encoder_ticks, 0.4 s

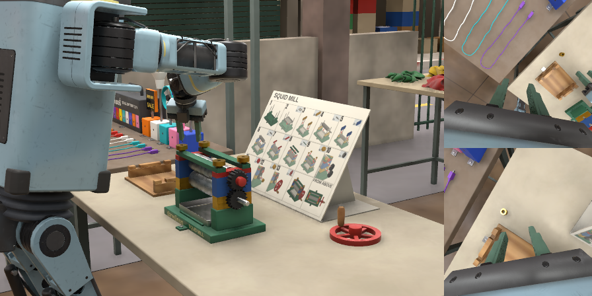R joints 93 6 -100 82 -113 62 53, 503 77 127, 29 23 -93, 51 -86 -5, 44. L joints 121 69 -98 113 100 -96 -121, 400 361 319, 0 0 -100, 26 -96 0, 38. Torso joints 501. Base. Camera -761 -1410 544, 67 71 -23, 73 -69 -2
3103,2115,914,2979,764,2756,2646,44,3424,2830,931,3329,3190,952,674,38,501,0,0,2048

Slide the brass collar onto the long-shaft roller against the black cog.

3029,1989,897,2753,740,2605,2428,44,3423,2830,931,3329,3190,953,674,38,501,0,0,2048
